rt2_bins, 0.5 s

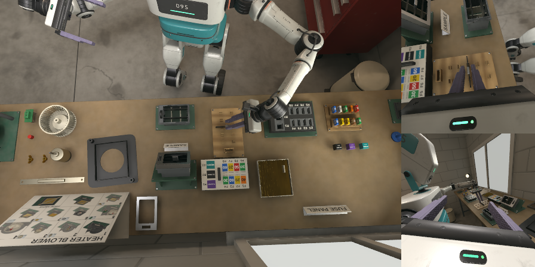R 320 -276 341, 14 99 -7, 93 -16 -33, 128. L 519 277 60, 13 -54 -83, -97 -24 0, 20. Base. Camera 805 209 1095, -21 -5 -98, -20 98 0

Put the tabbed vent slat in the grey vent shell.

0 128 128 128 128 128 128 0 128 128 121 128 128 128 216 128 128 128
